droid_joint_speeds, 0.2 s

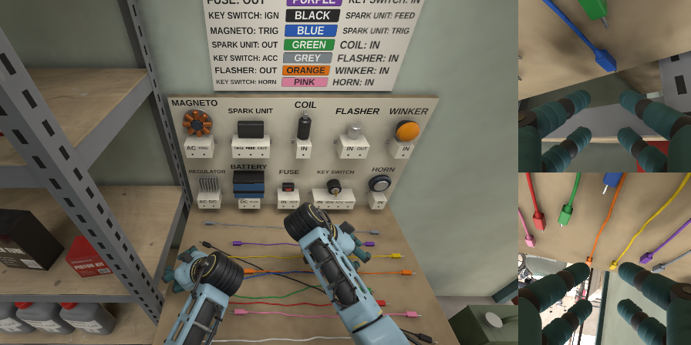R joints 21 0 -25 83 -38 -112 -7, 488 -255 918, 8 -71 -70, 96 25 -14, 23, tips 19 -20 131, 19 19 131, -19 19 131, -19 -19 131. L joints -1 -6 -24 99 -53 -89 -15, 462 207 888, 41 61 -68, -83 56 0, 23, tips 19 20 131, 19 -19 131, -19 -19 131, -19 20 131. Torso joints 793. Base. Head 0 41. Camera 138 -1 1501, 75 0 -66, 0 -100 0

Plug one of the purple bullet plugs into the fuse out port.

[0.15, -0.53, 0.00, -0.84, -0.15, 0.08, 1.30, 0.80, 0.000, 0.000, 0.000, 0.000, 0.000, 0.000, 0.000, 0.000, 0.000, 0.000, 0.000, 0.000, 0.05, -0.06, 0.09, -0.13, 0.07, -0.01, 0.07, 0.79, 0.000, 0.000, 0.000, 0.000, 0.000, 0.000, 0.000, 0.000, 0.000, 0.000, 0.000, 0.000, 0.002, 0.000, 0.000, 0.00, 0.00, 0.00]
